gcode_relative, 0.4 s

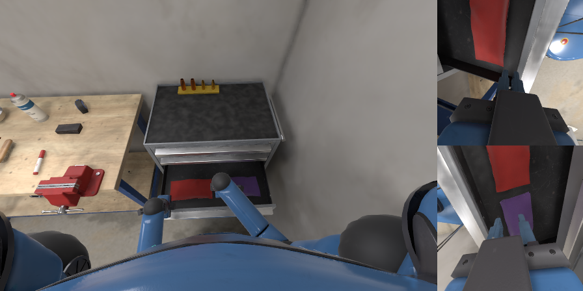R 384 -24 811, 21 0 -98, 98 0 21, 36. L 320 228 787, 27 0 -96, -96 0 -27, 10. Base. Camera 100 -3 1657, 54 -3 -84, -5 -100 0

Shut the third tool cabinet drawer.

T1 G91 G1 X-5.2 Y-85.5 Z33.5 A0.0 B-7.4 C0.1 S49.3
T2 G91 G1 X-68.7 Y-9.9 Z-11.6 A-0.1 B-12.1 C0.0 S6.4
